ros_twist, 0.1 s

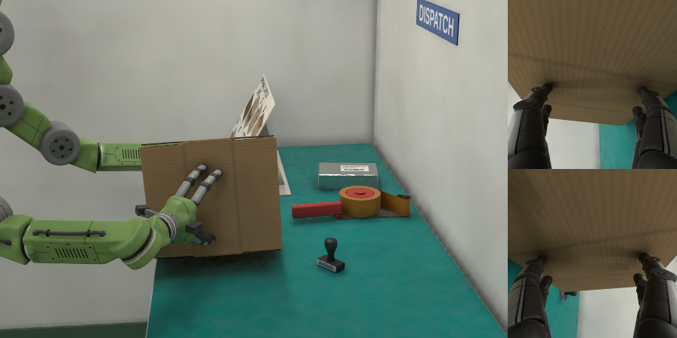R 590 -46 184, 44 89 -6, 14 0 99, 126, tips 18 -75 147, 18 76 146, -18 74 147, -18 -74 146. L 585 176 134, 49 -87 -6, -14 -1 -99, 126, tips 18 75 146, 18 -68 149, -18 -74 147, -18 74 147. Base. Camera 729 -1515 765, -2 95 -32, 100 2 -2

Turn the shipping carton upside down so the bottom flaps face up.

right_twist: {linear: {x: -0.005, y: 0.061, z: 0.138}, angular: {x: 0.00, y: 0.00, z: 0.00}}
right_gripper: {position: 0.120}
right_thumb: {thumb_x: -0.005, thumb_y: 0.009, thumb_z: 0.000}
right_index: {index_x: 0.000, index_y: 0.000, index_z: 0.000}
right_middle: {middle_x: 0.000, middle_y: 0.000, middle_z: 0.000}
right_ring: {ring_x: 0.000, ring_y: 0.000, ring_z: 0.000}
left_twist: {linear: {x: 0.000, y: 0.000, z: 0.000}, angular: {x: 0.00, y: 0.00, z: 0.00}}
left_gripper: {position: 0.126}
left_thumb: {thumb_x: 0.000, thumb_y: 0.000, thumb_z: 0.000}
left_index: {index_x: 0.000, index_y: -0.026, index_z: 0.001}
left_middle: {middle_x: 0.000, middle_y: 0.000, middle_z: 0.000}
left_ring: {ring_x: 0.000, ring_y: 0.000, ring_z: 0.000}
cmd_vel: {linear: {x: 0.000, y: 0.000}, angular: {z: 0.00}}
